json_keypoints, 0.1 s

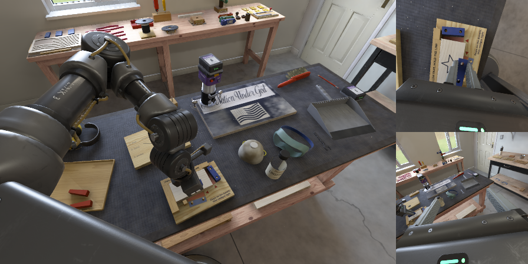R 209 -484 500, 94 19 -29, 22 -97 7, 110. L 368 120 98, 23 -22 -95, -73 -68 -2, 19. Base. Head 20 50. Camera 123 25 670, 60 22 -77, 34 -94 0
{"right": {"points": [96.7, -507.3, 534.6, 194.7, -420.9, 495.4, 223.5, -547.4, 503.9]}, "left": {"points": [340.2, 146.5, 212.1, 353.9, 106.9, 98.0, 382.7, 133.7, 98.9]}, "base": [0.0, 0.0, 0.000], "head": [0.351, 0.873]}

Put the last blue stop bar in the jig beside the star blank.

{"right": {"points": [96.5, -506.4, 535.0, 194.5, -419.9, 495.8, 223.4, -546.4, 504.3]}, "left": {"points": [325.3, 130.7, 184.8, 344.1, 92.2, 72.2, 359.9, 105.2, 72.3]}, "base": [0.2, 0.0, 0.000]}
